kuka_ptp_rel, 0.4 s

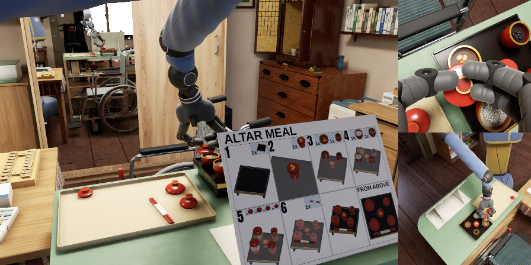R joints 105 27 -122 87 -52 -11 -140, 1000 -174 120, 47 -1 -88, 30 -94 17, 7, tips 0 -18 159, 15 6 159, -15 18 160. Torso joints 692. Base. Camera 117 -638 502, 83 46 -33, 48 -87 0

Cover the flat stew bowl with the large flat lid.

PTP_REL {A1 -0.86, A2 -0.26, A3 0.64, A4 -3.07, A5 0.77, A6 3.20, A7 -1.54}
GRIP(0.0)
